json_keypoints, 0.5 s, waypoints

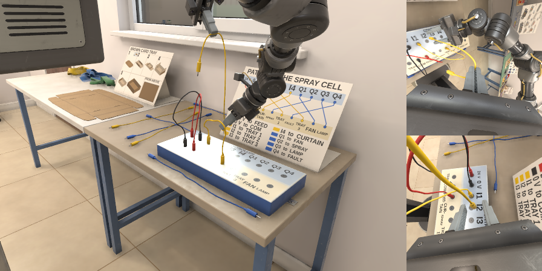R 593 -49 872, -12 64 -76, 98 18 0, 36. L 554 -13 1158, -20 -69 -70, -35 -61 71, 2. Base. Camera -83 -600 1208, 66 64 -40, 70 -71 1
{"right": {"points": [607.2, -125.9, 963.6, 565.7, -54.4, 872.3, 621.0, -44.5, 872.1]}, "left": {"points": [578.1, 70.0, 1241.3, 550.3, -19.6, 1165.7, 558.1, -5.9, 1149.8]}, "base": [0.0, 0.0, 0.000]}

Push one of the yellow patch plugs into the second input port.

{"right": {"points": [606.2, -123.7, 961.4, 565.5, -52.1, 869.7, 620.9, -42.5, 869.8]}, "left": {"points": [578.0, 69.9, 1241.3, 550.6, -19.1, 1165.0, 557.7, -6.7, 1150.7]}, "base": [-0.4, 0.0, 0.000]}
